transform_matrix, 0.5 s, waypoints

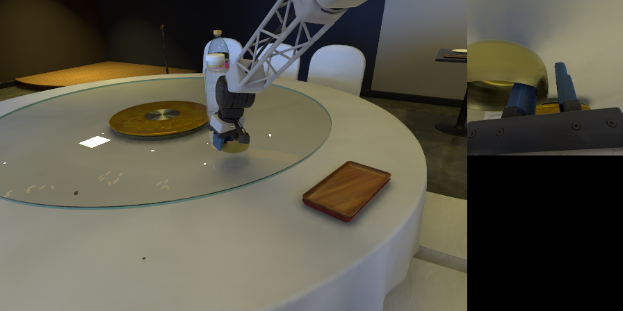R 1069 315 82, 29 19 -94, -49 87 3, 26. Camera 143 469 490, 88 -18 -44, -21 -98 -3
matrix: -0.824 -0.487 0.291 1.069 -0.449 0.873 0.189 0.315 -0.346 0.025 -0.938 0.082; gripper: 0.026

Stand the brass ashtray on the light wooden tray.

matrix: -0.823 -0.487 0.292 1.070 -0.449 0.873 0.190 0.315 -0.347 0.025 -0.938 0.082; gripper: 0.003
